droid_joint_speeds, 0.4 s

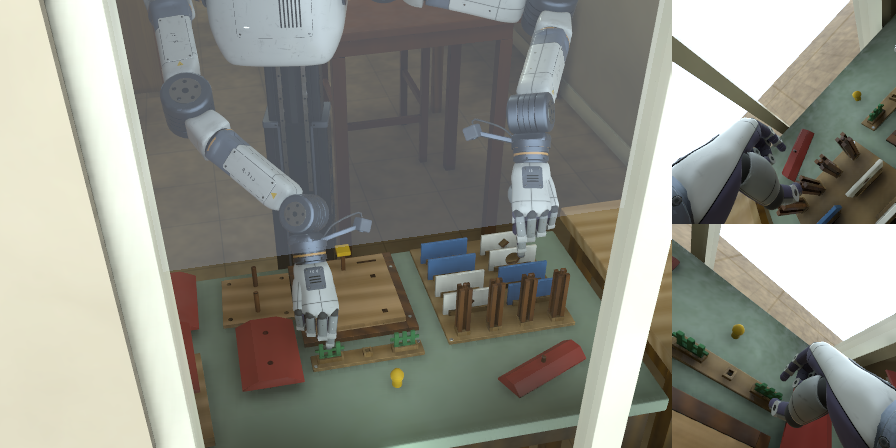R joints 63 -11 -95 38 39 -45 60, 652 131 63, 0 0 -100, 97 23 0, 16, tips 15 25 124, 15 69 125, 6 44 74, -10 40 66, -21 39 60. L joints 42 78 -56 96 65 -43 24, 547 471 200, 0 0 -100, -100 0 0, 32, tips 15 -14 124, 15 -79 125, 6 -44 75, -10 -40 66, -21 -39 59. Torso joints 831. Base. Camera 1729 257 1066, -81 -8 -57, -6 100 -4

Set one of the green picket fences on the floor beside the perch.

[-0.10, -0.12, 0.01, -0.31, 0.02, 0.18, -0.13, 0.95, 0.000, 0.006, -0.002, 0.003, -0.008, -0.002, 0.000, 0.000, 0.000, 0.000, 0.000, 0.000, 0.000, 0.000, 0.000, 0.00, 0.00, 0.00, 0.00, 0.00, 0.00, 0.00, 0.66, 0.000, 0.000, 0.000, 0.000, 0.000, 0.000, 0.000, 0.000, 0.000, 0.000, 0.000, 0.000, 0.000, 0.000, 0.000, 0.000, 0.000, 0.000, 0.000]
